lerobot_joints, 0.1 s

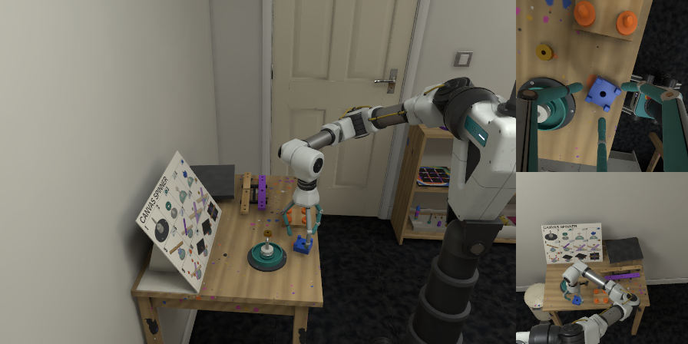R joints 47 48 -62 107 -118 92 71, 432 -172 50, 0 0 -100, -94 33 0, 77, tips 0 -45 199, 39 22 200, -39 23 199. Torso joints 437. Base. Camera 506 871 900, 7 -86 -50, -100 -7 0
{"j1.pos": 47.4, "j2.pos": 47.8, "j3.pos": -62.1, "j4.pos": 106.6, "j5.pos": -118.5, "j6.pos": 92.1, "j7.pos": 70.8, "grip.pos": 44, "thumb_x.pos": 0.0, "thumb_y.pos": -45.2, "thumb_z.pos": 199.1, "index_x.pos": 38.8, "index_y.pos": 22.5, "index_z.pos": 199.7, "middle_x.pos": -39.4, "middle_y.pos": 22.6, "middle_z.pos": 199.3, "t1.pos": 437.1, "forward.pos": 0.0, "left.pos": 0.0, "turn_left.pos": 0.0}

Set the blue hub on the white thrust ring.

{"j1.pos": 46.9, "j2.pos": 47.5, "j3.pos": -62.5, "j4.pos": 106.0, "j5.pos": -119.1, "j6.pos": 91.3, "j7.pos": 70.5, "grip.pos": 44, "thumb_x.pos": 0.0, "thumb_y.pos": -45.4, "thumb_z.pos": 199.1, "index_x.pos": 39.7, "index_y.pos": 22.2, "index_z.pos": 199.7, "middle_x.pos": -39.7, "middle_y.pos": 22.6, "middle_z.pos": 199.3, "t1.pos": 437.1, "forward.pos": 0.0, "left.pos": -0.1, "turn_left.pos": 0.0}
